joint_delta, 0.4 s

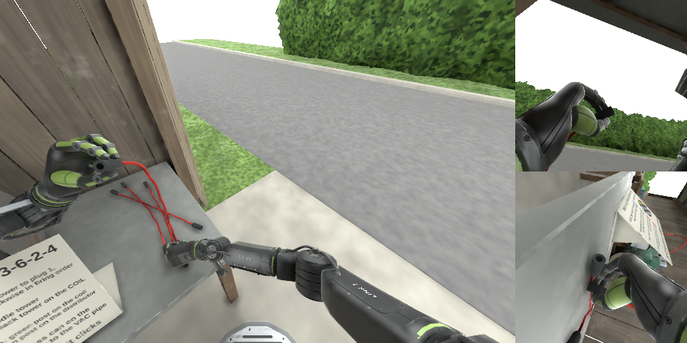R joints 43 -12 -88 54 -88 11 59, 408 308 25, 67 55 -50, -64 77 -1, 15, tips 14 24 125, 24 55 126, 6 55 126, -10 41 61, -22 40 55. L joints 98 92 -112 112 -142 -71 -84, 338 265 487, -14 -99 5, -50 3 -86, 14, tips 14 -32 124, 23 -62 125, 6 -62 125, -10 -43 56, -22 -42 51. Torso joints 399. Base. Head 0 41. Camera 106 4 676, 75 0 -66, 0 -100 0

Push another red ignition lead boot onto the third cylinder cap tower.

R500500500500500500500486t500508498i500497500m500496499r500500500l500500500 L500500500500500500500486t501480493i498511496m500509497r500500500l501501501 B500500500
